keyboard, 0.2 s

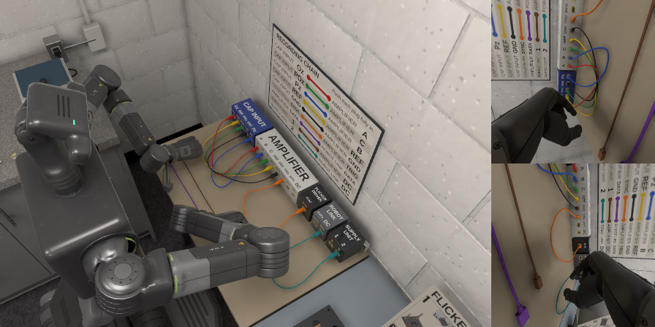R -6 1137 566, 57 72 -40, 63 -6 77, 10, tips 15 29 124, 15 65 125, 7 43 74, -10 40 66, -21 39 60. L -195 1134 913, -8 72 69, -98 8 -19, 10, tips 15 -29 124, 16 -65 125, 7 -43 74, -10 -40 66, -22 -39 60. Base. Camera 1209, 0 80 60, 100 0 0

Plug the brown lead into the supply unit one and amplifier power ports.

R> a4 w1 e3 l1 L> a13 f2 w12 q3
